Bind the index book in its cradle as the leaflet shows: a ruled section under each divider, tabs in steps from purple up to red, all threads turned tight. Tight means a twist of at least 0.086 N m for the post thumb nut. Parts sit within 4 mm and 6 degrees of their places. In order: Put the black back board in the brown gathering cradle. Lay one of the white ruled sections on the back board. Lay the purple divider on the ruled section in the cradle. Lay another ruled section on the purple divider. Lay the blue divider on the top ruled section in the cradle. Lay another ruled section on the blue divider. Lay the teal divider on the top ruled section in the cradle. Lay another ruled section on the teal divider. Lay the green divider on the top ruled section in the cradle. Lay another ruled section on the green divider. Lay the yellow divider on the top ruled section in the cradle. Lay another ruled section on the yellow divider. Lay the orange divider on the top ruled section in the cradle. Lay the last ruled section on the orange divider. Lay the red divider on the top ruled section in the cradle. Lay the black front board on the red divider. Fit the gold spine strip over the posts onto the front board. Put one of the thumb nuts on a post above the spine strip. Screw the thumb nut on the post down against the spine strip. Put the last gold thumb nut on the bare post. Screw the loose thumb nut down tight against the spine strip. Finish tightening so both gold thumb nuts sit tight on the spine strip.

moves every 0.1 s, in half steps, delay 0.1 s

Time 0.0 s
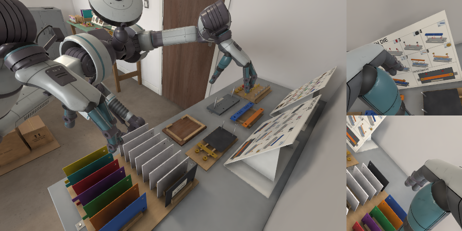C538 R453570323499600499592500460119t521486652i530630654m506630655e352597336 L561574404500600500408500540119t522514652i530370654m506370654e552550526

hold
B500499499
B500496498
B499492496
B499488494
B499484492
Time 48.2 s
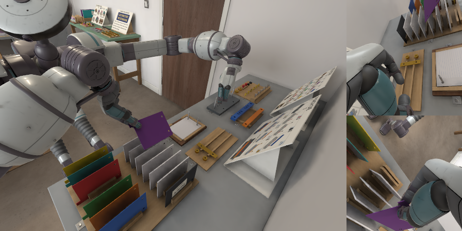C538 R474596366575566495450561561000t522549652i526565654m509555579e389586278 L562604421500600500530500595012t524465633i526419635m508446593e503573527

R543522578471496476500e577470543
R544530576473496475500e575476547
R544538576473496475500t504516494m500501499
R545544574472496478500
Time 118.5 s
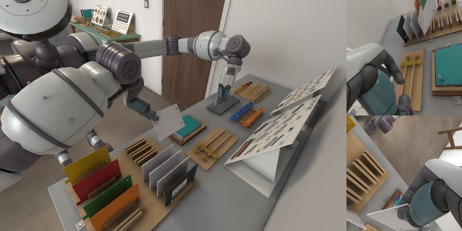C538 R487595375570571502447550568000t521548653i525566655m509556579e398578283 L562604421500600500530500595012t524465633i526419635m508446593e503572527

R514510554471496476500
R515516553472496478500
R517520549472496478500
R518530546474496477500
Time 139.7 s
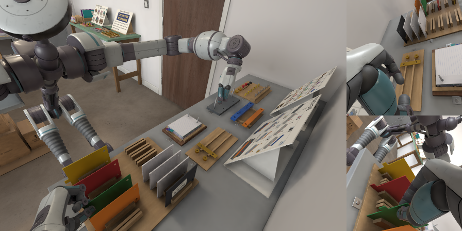C538 R448621302532582546446476581000t521548654i524568655m509555593e342601267 L562604421500600500530500595012t524465633i526419635m508446593e503573527

Rt501513495i502487495m500499496
Rt502518492i503483492
Rm500500496
Rt502518493i503482493m500500496
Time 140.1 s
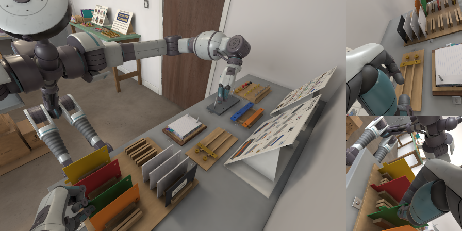C538 R448621302532582546446476581000t521550653i525566655m509554590e342601267 L562604421500600500530500595012t524465633i526419635m508446593e503573527

Rm500500496
Rm500500496
hold
R500492500i503483493m500500496
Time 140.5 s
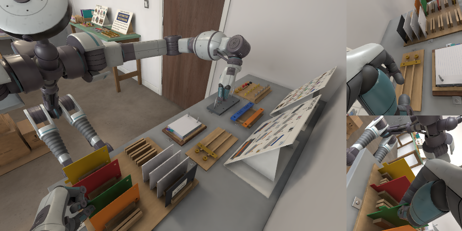C538 R448621302532582546446476581000t521550653i525566655m509554585e342601267 L562604421500600500530500595012t524465633i526419635m508446593e503573527

R500478500
R500460500t503518494m500500496
R501442502
R500424500
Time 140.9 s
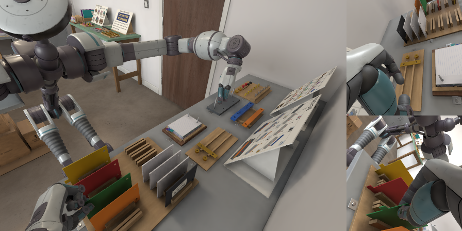C538 R448616302533582546446476581000t521550653i525566655m509554581e342599267 L562604421500600500530500595012t524465633i526419635m508446593e503573527

R501414502m500502499e514458495
R504416512496498498500
R510428525493498493500
R518454546486498488500
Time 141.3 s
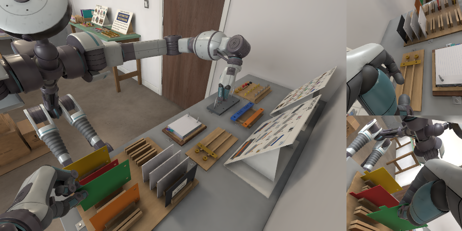C538 R448598303533583545446477581000t521550653i525566655m509556579e345591266 L562604421500600500530500595012t524465633i526419635m508446593e503572527

R526478565481498484500
R533496577476498480500
R536502585474496477500
R535504588473496475500
